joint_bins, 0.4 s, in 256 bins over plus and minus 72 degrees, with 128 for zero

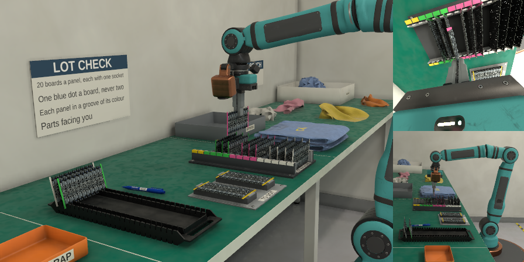R joints -16 -13 113 1 80 -93, 501 125 173, 0 1 -100, -95 -31 0, 4. Camera -524 1111 407, 77 -61 -20, -63 -78 -3

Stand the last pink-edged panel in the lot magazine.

131 129 135 128 120 125 0
